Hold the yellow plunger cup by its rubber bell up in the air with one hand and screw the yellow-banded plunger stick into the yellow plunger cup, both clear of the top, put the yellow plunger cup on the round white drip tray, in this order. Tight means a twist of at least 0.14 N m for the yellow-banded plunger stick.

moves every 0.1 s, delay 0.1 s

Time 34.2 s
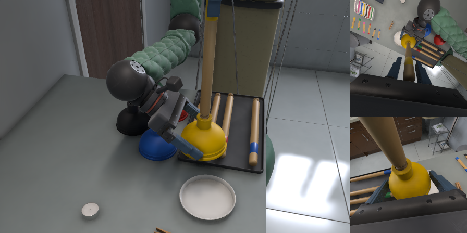C538 R519625387578559480476500403106e512614518 L517551388500600499497501600037e638520418

L501502501501494500500e466573521
R499498501 L505503500501495499500e477546516
hold
hold
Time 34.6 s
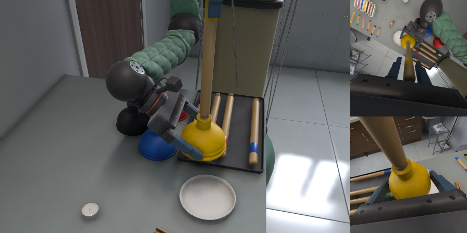C538 R518625387578559481476500403106e512614518 L517552388500600500490500599037e628545425

hold
L500498502
L499498501500500500463
hold
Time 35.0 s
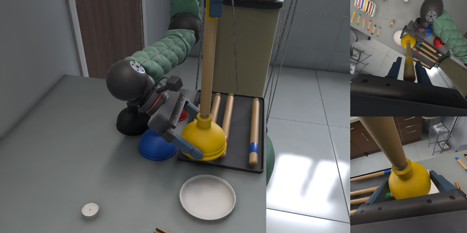C538 R519625387578559480476500403106e512614518 L517551388500600500490500600037e627545425

R500498501
hold
hold
L500498502500514500500e507480492
L499499502500535500500e520447482
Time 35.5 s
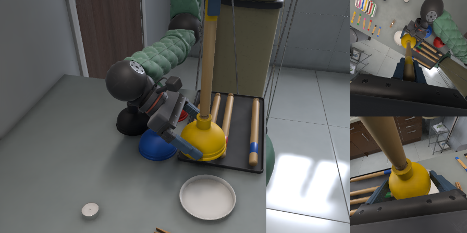C538 R519625387578559481476500403106e512613518 L517551388500600500490500600021e627545425

L501498501501549500500e524429480
L502498501500552500500e514449488
L502499502500553500500
L500499502500553499500
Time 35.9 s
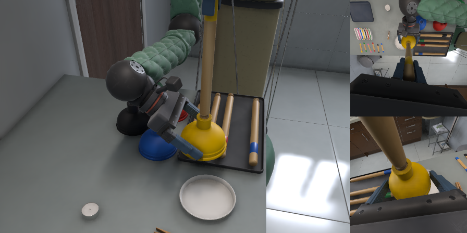C538 R519625387578559480476500403106e512614518 L517552388500600500551500586021e637522419

L499499501500553499500e495490498
L499499501500553500500
L499499502500552500500
L499499502500552500500e496494499
